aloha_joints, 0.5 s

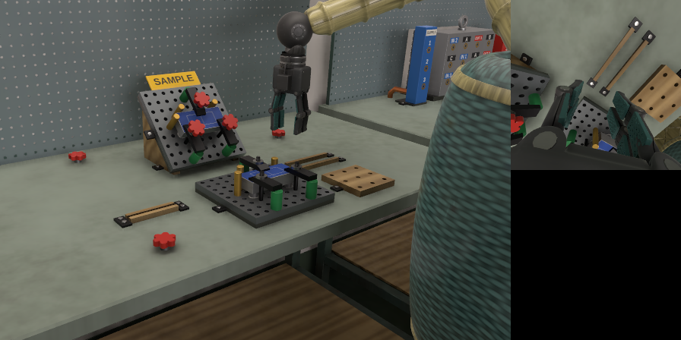R joints 132 31 52 109 -57 -68 -49, 677 -86 120, -2 2 -100, -95 -32 1, 53. Torso joints 487. Base. Camera -259 804 489, 71 -60 -36, -63 -77 3
[2.312, 0.545, 0.902, 1.907, -0.999, -1.189, -0.862, 0.47, 0.487, 0.000, 0.000, 0.000]

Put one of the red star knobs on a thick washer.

[2.217, 0.578, 0.883, 1.685, -1.037, -1.256, -1.109, 0.47, 0.487, 0.000, 0.000, 0.000]
